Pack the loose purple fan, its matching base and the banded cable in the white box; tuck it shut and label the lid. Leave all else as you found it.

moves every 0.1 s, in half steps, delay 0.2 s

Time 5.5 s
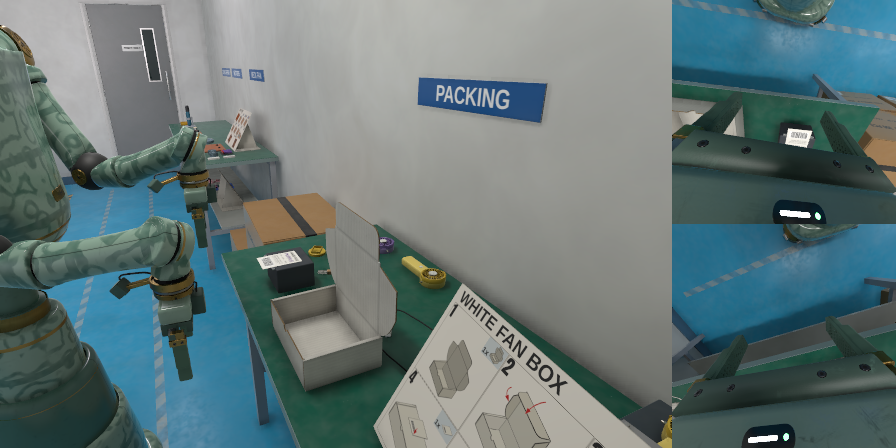C521 R433619407500600501470499595110e361568402 L421596486500600499471501596110e352558505

hold
R502498500
R514494500498494496500
R534486501494486488500
R556474504487478482500e522496499
R578460508483470474500e534494497
R600442509477462467500e542490497
R620424515471456461500e550486499
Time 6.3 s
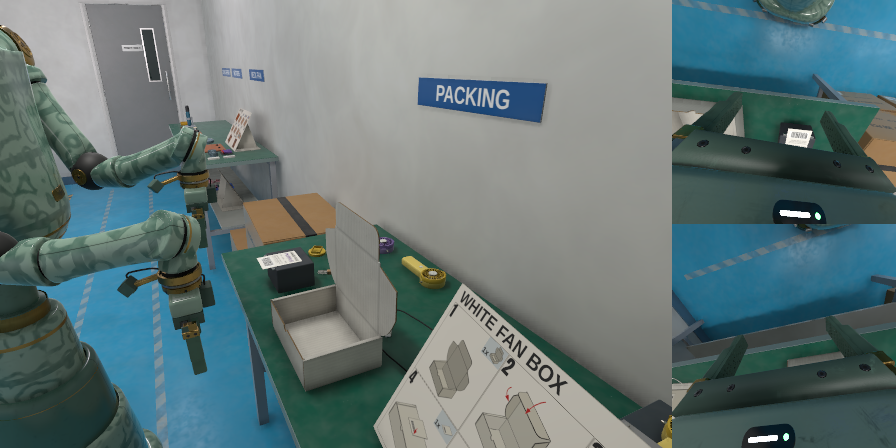C521 R443615407510599495458509590110e367567402 L421596486500600500471501596110e352558505

R637400522465448453500e558480498
R649374534458442447500e562476498
R653346548452440441500e568470496
R650316564444436436500e572464494
R638288580436434430500e574458492
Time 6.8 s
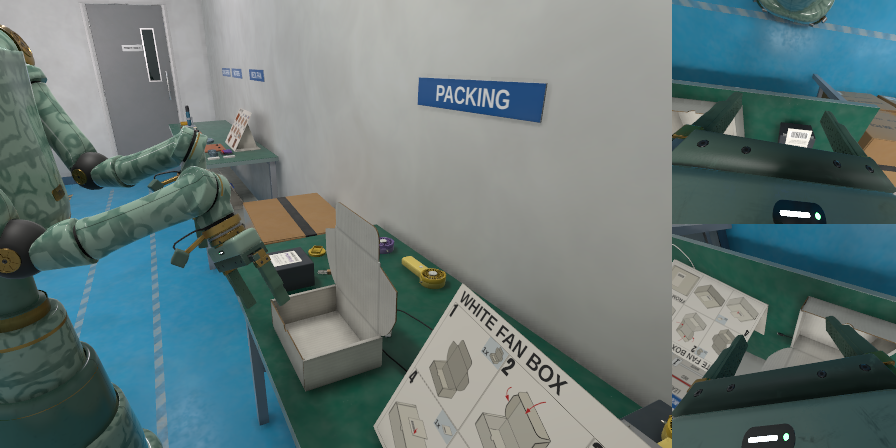C521 R483583415561576480438563547110e384561402 L421596486500600500471500596110e352558505

R617268599428436424500e576450490 L498498500
R587256618420436420500e574442488
R554256634414440416500e572436486
R518266648407444415500e570428482
R484288653403448413500e565422478
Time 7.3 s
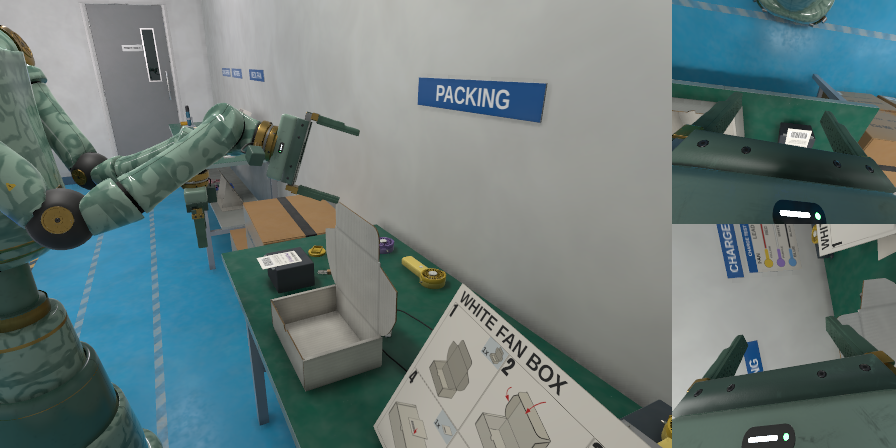C521 R512521444600505500495592460110e405545400 L421596486500600499471501596110e352558505

R454320651399452413500e561416474
R434364644397458413500e553414470
R426408628397462413500e547410469
R429454606398468417500e537408467
R438492578400472421500
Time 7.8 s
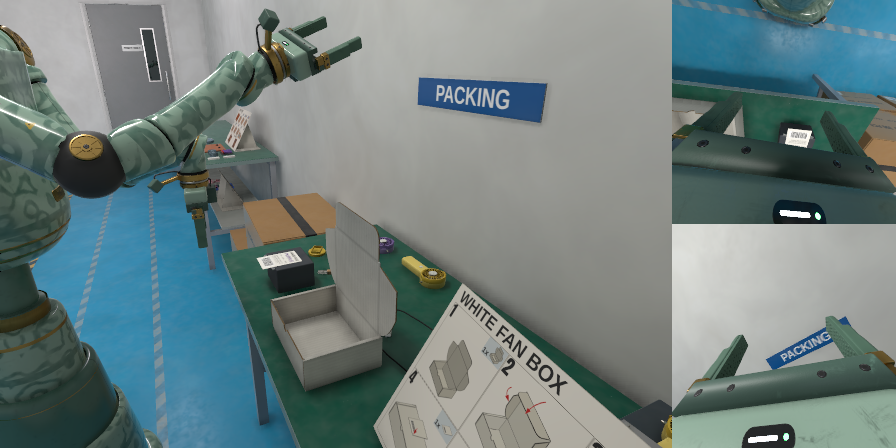C521 R500478483569460560565498424110e421522394 L421596486500600499471501596110e352558505

R453522545400476427500
R472546513404480433500e515412460
R491558480408482441500
R505562454412484449500
R518560431417488456500e497430466
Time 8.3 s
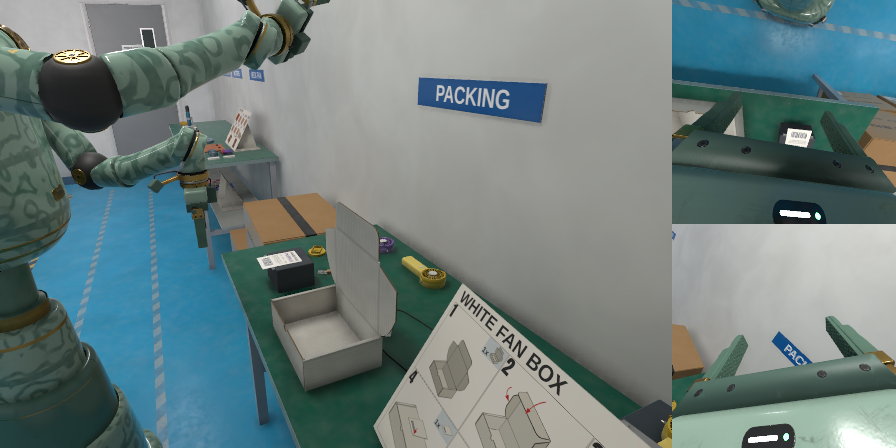C521 R489484494537493593545414476110e426499385 L421596486500600499471501596110e352558505

R526554415423490462500e495432470
R527544405431492470500e493440472
R527536403439494478500e489450476
R523526407447496484500e489460478
R520518415458498487500e489464480
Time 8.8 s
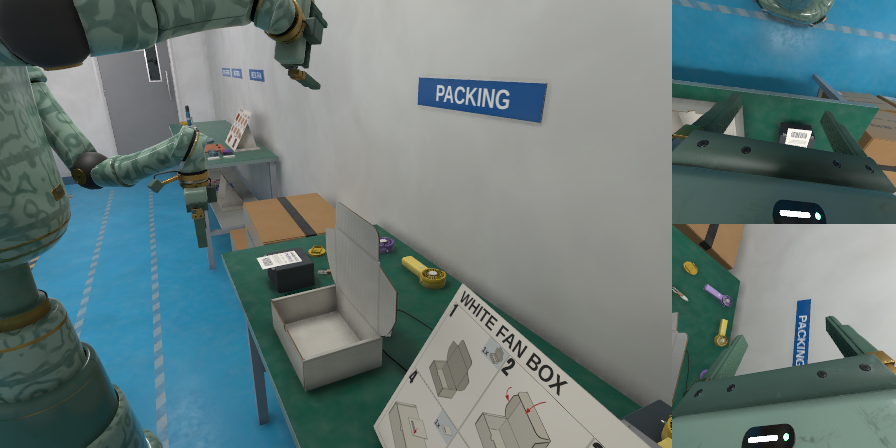C521 R496499473535545582509411545110e425483376 L421596486500600500471501596110e352558505

R514512430466498491500
R510506448474498493500
R507502466484500496500
R502502484
R500500496498500500500
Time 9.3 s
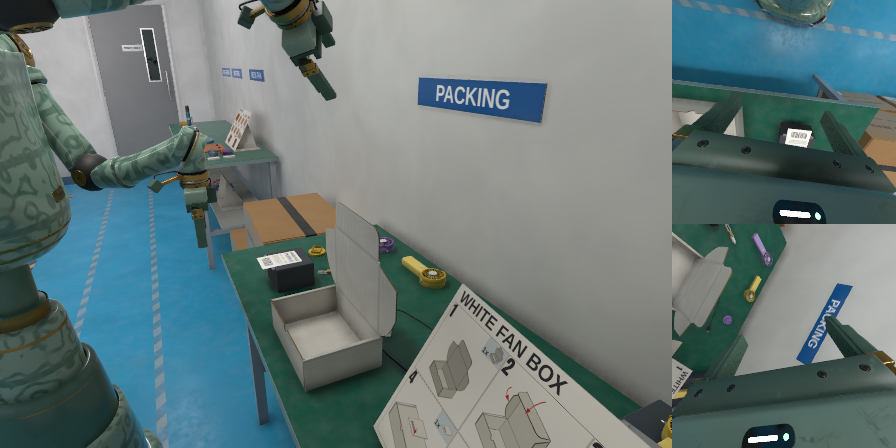C521 R501503453540566564499430572110e423477372 L421596486500600499471501596110e352559505

hold
hold
hold
hold
hold
R496498502
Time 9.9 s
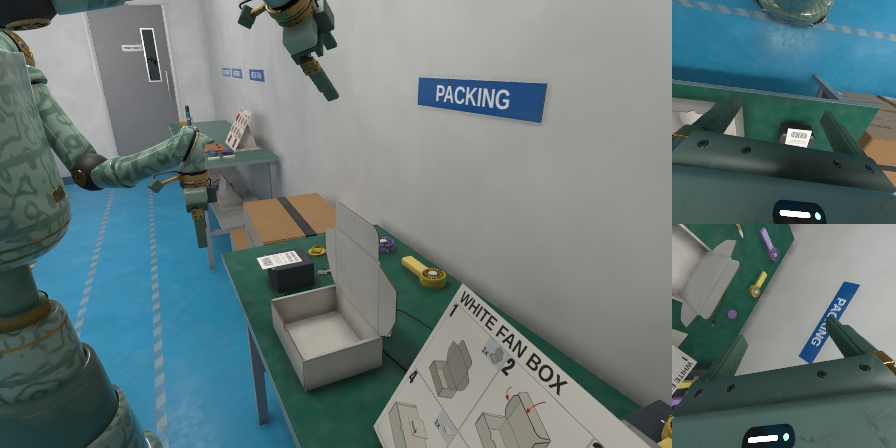C521 R501503452540567563499432573110e423477372 L421596486500600499471501596110e352559505

hold
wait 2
L500500500
L506500504500506500500e508492516
L514502512502514500500e519486535
L523504525502520502500e532480555
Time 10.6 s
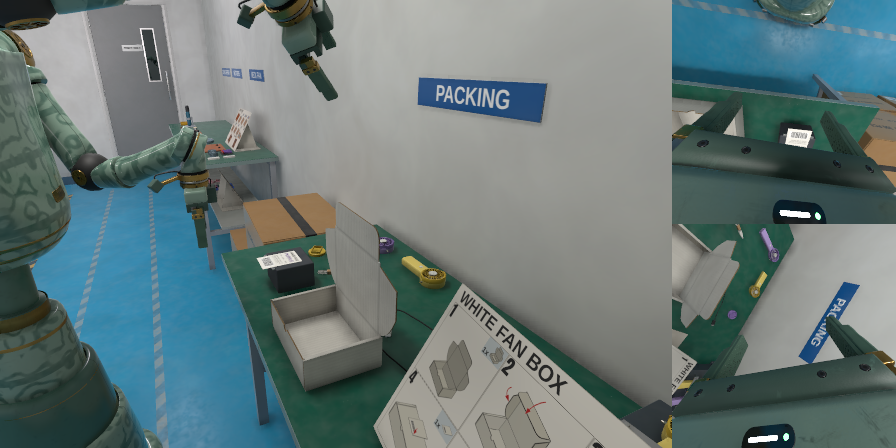C521 R501503452540567563499432573110e423477372 L422596486500600500474500597110e353558506

L527508545502522504500e540470575
L530508571504522508500e547454593
L531504605506518510500e549436607
L530496641504510512500e543422617
L527482675502498512500e534406621
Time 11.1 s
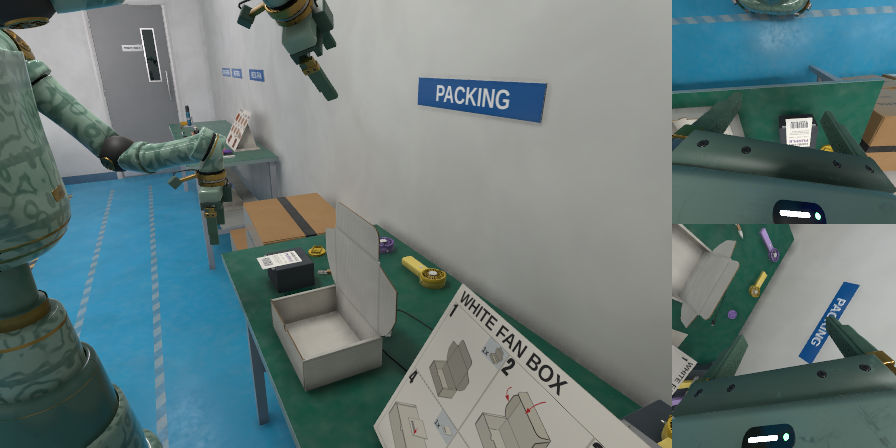C521 R501503452540567563499432573110e423477372 L429598502495600505491495599110e364547527

L522464697500484508500e519396617
L516442708498474502500e505392608
L508428704498468496500e493398594
L501422688498466490500e482408579
L497422662498468486500e476422563
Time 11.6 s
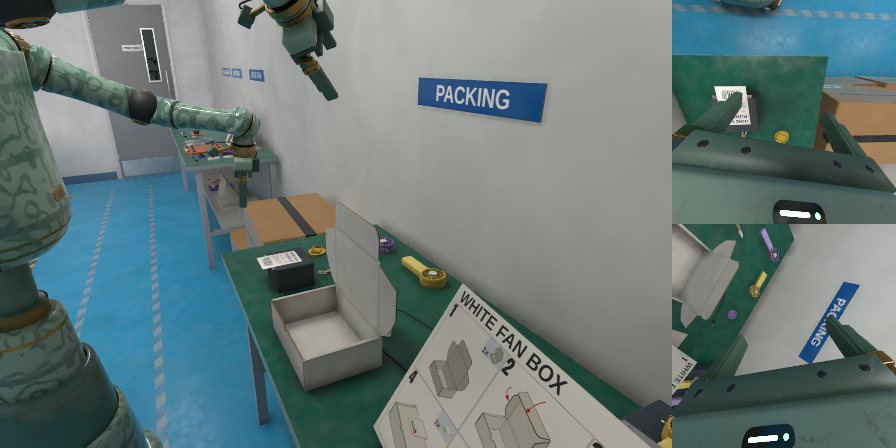C521 R501503452540567563499432573110e423477372 L434587555489599504476494597110e368520557

L492432626498472486500e475440547
L490452584498480488500e481458533
L495474542500490492500
L498492514
L500500502
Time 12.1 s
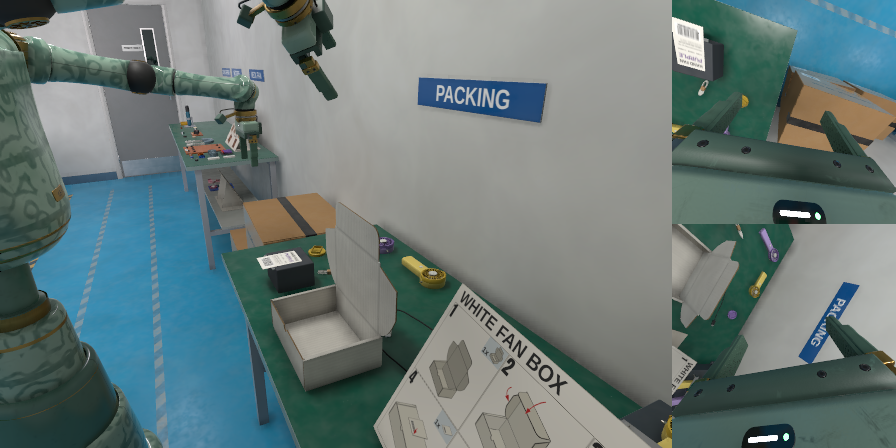C521 R501503452540567563499432573110e423477372 L433572585500600500455500589110e363506569

hold
hold
hold
B502500499
B504500498
B506499497
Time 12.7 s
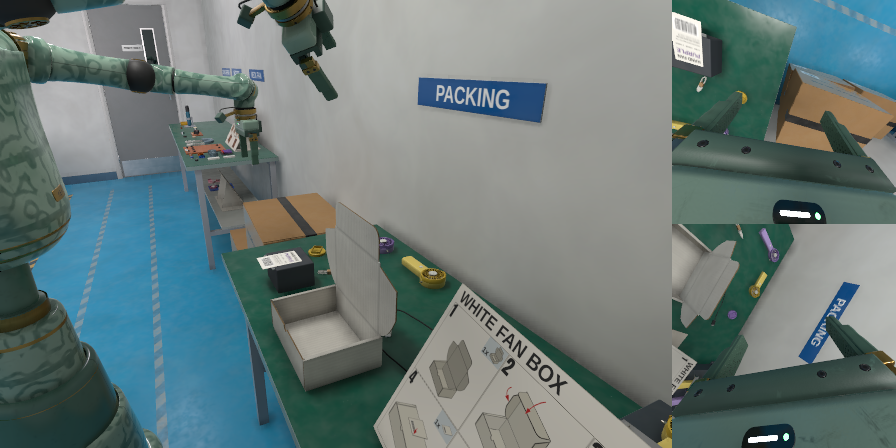C521 R501503452540567563499432573110e423477372 L433572585500600500455500589110e363506569

B508499496
R500500498 B510499496
B512499495
B513499493
B515499492
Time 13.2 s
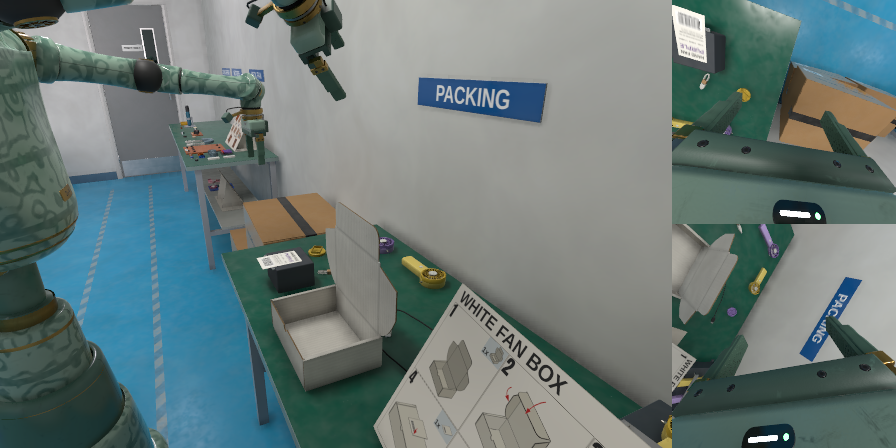C521 R506503450541567562500432573110e426477371 L440572584500600500456500590110e370506569

B518499492
B519499492
B520498491
B521498490
B522498489
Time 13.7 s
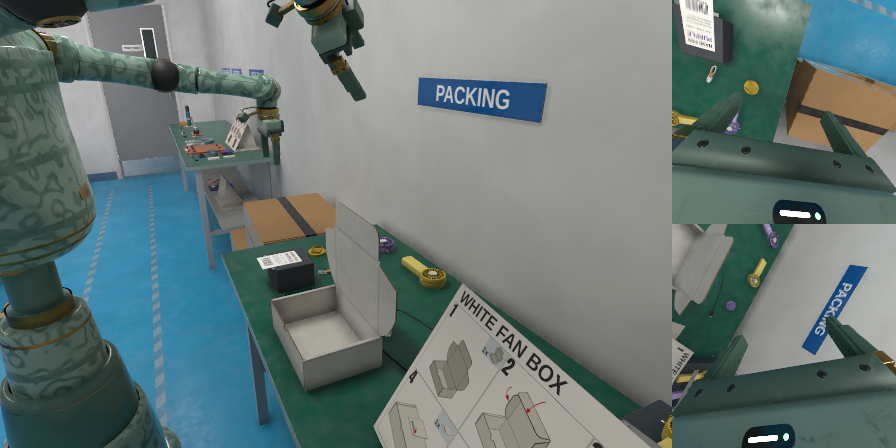C521 R516503446543567561503432573110e433477370 L456572583500600500460500591110e383506570

B524498489
B524498489
L500500500 B524498489
B525498488
B526498488
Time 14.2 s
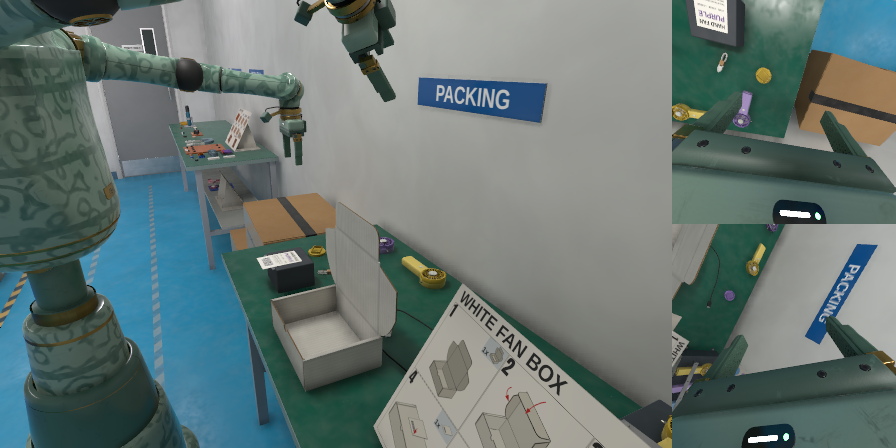C521 R529503441546567559506432573110e442477369 L474572580500600500463500593110e401506570

B525498488
B525498488
B525498489
B524498489
B523498489
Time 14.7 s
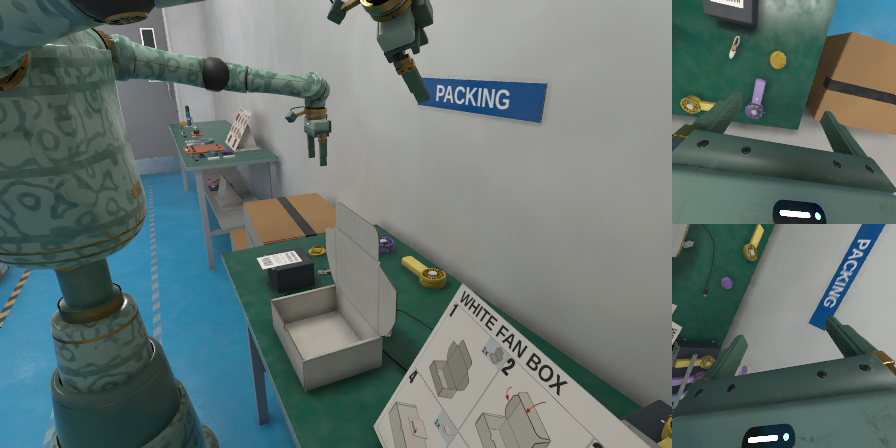C521 R541503435548567557509432573110e452477366 L491572576500600500467500595110e420506569

B522498490
B521498490
B520498491
B518499492
B516499492
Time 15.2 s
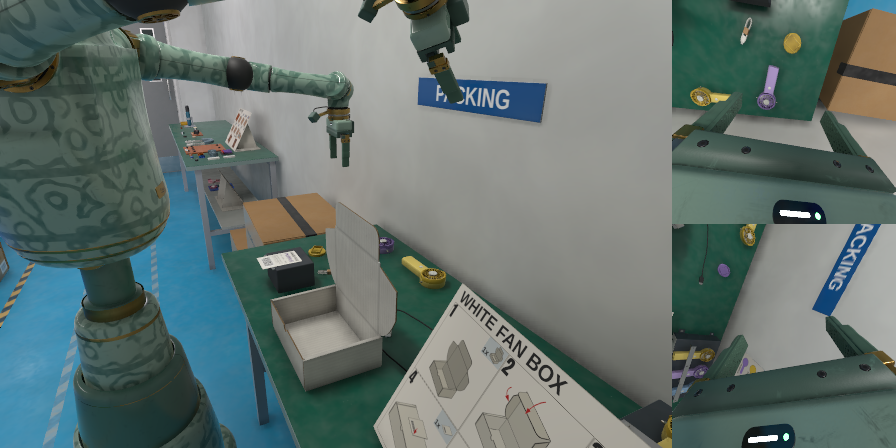C521 R552503429550567555512432572110e461477364 L508572572500600500471500596110e436506568

B515499493
B514499494
B512499494
B509499495
B507499497
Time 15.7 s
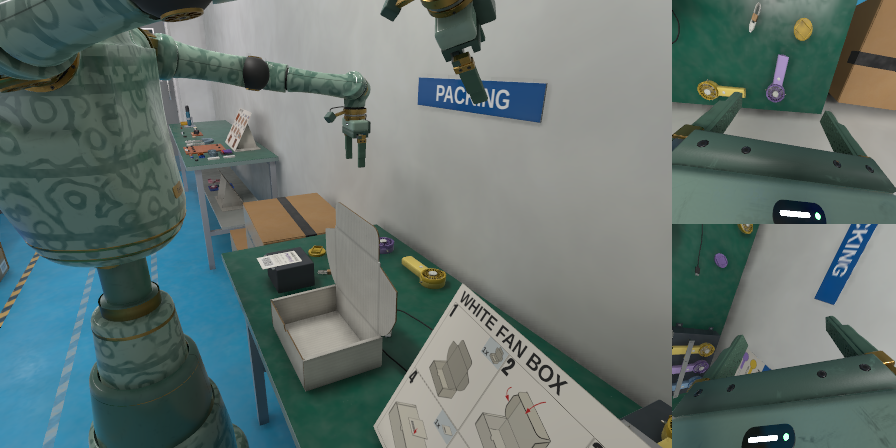C521 R559503425552567554513432572110e466477362 L519572569500600500474500596110e447506566

B505500498
B503500499
hold
hold
hold
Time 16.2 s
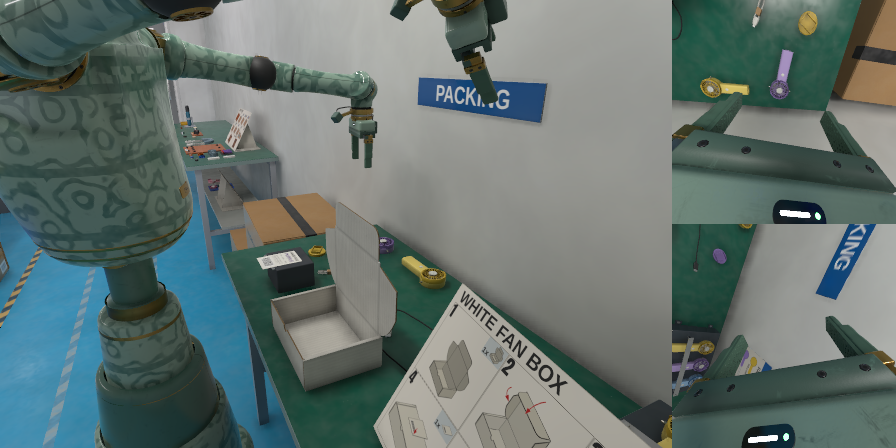C521 R561503424552567553514432572110e468477361 L522572568500600500474500597110e450506566

L498500500
R500506500e502516500 L500506500e500512500
R500518500e504534499 L500516500e500526500
R500528500e506544499 L500526498e499538502
R500534500e506552499 L500534500e499544504
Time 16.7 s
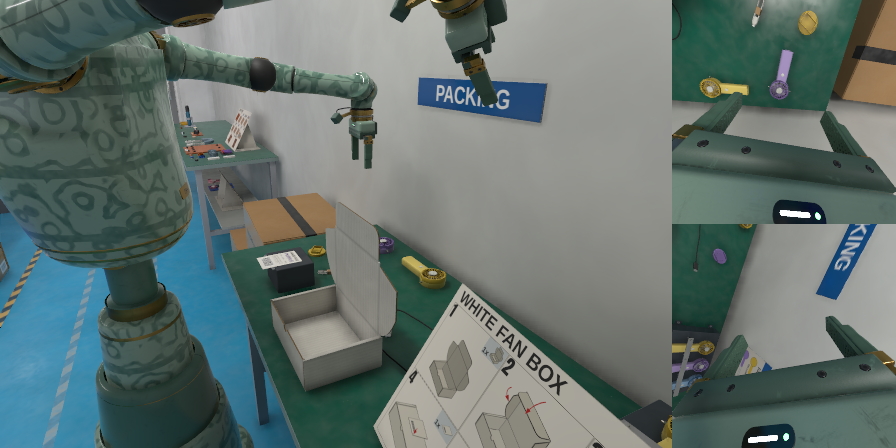C521 R561505424552567553514432572110e468480361 L522574568500600500474500597110e450509566

R500542500e505558497 L498544500e499552504
R500550500e505562495 L500550500e500554502
R498546500e505556497 L500544500e501550504
R498540499e505550497 L498540500e499546506
R498534499500500500500e505544497 L498534500e499542506
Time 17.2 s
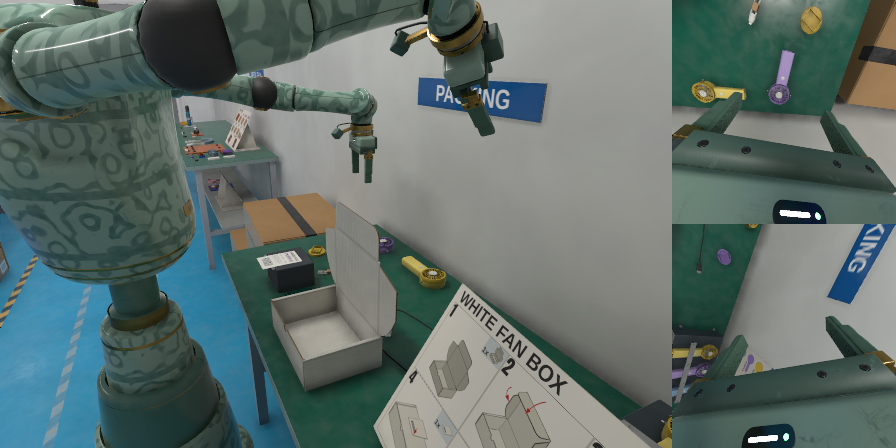C521 R561517424552567553514432572110e470496360 L522586568500600500474500597110e450522567

R498534500e506540499 L498532500e501540506
R500534500e506540499 L500534500e501538506
R500534500e506542499 L500536500e501540506
R500536500e505542497 L500536498e501540506
R498532500e505540497 L498532499e502538508
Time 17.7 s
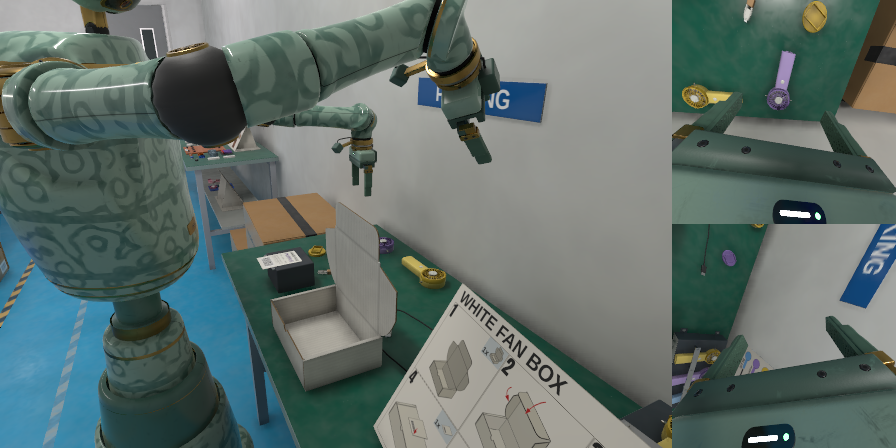C521 R561527424552567553514432572110e471508359 L522596568500600500474500597110e450533569

R498532500e505540497 L498532500e502538508
R498532500e505540497 L498532500e502538508
R500532500e505540497 L500532500e502538508
R500534498e507542496 L500534500e502540508
R500536500e507542496 L500534500e502540508
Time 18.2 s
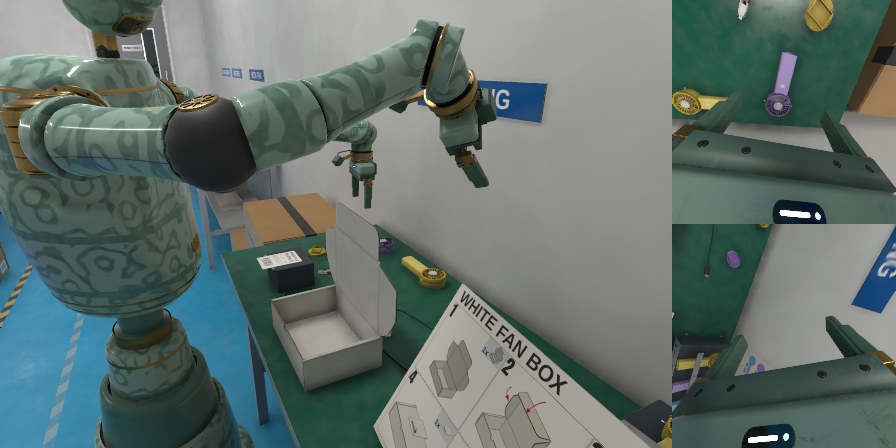C521 R561536424552567553514432572110e472519358 L522605568500600500474500597110e450544571

R498534500e507542496 L498534500500500502500e502540508
R498536500e507544496 L498536500e502542510
R498538500e507546496 L500538500e500544510
R500540500e507548496 L500540500e500546510
R500540500e507548496 L498540500e498546511
